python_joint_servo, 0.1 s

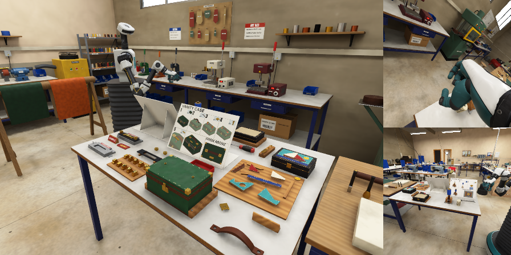R joints 17 19 134 18 -96 18, 468 -264 1109, 26 8 -96, 97 -3 26, 16, tips 17 25 106, 17 69 107, 6 44 74, -10 40 66, -21 39 60. Torso joints 421. Base. Camera 473 -2261 1457, 7 93 -37, 100 -7 0
arm.servo_j([0.288, 0.332, 2.339, 0.311, -1.671, 0.306])
arm.gripper.move(0.016)
arm.move_thumb(0.017, 0.025, 0.106)
arm.move_index(0.017, 0.069, 0.107)
arm.move_middle(0.006, 0.044, 0.074)
arm.move_ring(-0.010, 0.040, 0.066)
arm.move_little(-0.021, 0.039, 0.060)
torso.move(0.421)
base.move(0.000, 0.000, 0.000)

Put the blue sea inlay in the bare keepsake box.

arm.servo_j([0.287, 0.335, 2.339, 0.314, -1.670, 0.308])
arm.move_middle(0.006, 0.044, 0.073)
arm.move_ring(-0.010, 0.040, 0.065)
base.move(0.044, 0.029, -0.063)
